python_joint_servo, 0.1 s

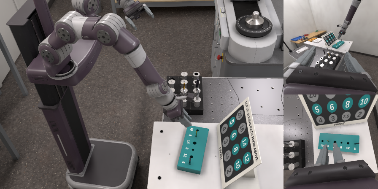R joints 13 43 27 81 89 11 73, 595 -269 151, 50 7 -86, 14 -99 0, 20. L joints 58 19 45 116 -108 -82 160, 330 223 312, 63 -77 -14, -76 -56 -33, 94. Torso joints 923. Camera 646 -1105 1124, -19 69 -70, 98 19 -8
right.servo_j([0.228, 0.754, 0.472, 1.406, 1.545, 0.188, 1.273])
right.gripper.move(0.020)
left.servo_j([1.009, 0.335, 0.788, 2.032, -1.892, -1.431, 2.789])
left.gripper.move(0.094)
torso.move(0.923)

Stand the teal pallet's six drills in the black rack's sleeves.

right.servo_j([0.312, 0.881, 0.340, 1.387, 1.474, 0.173, 1.371])
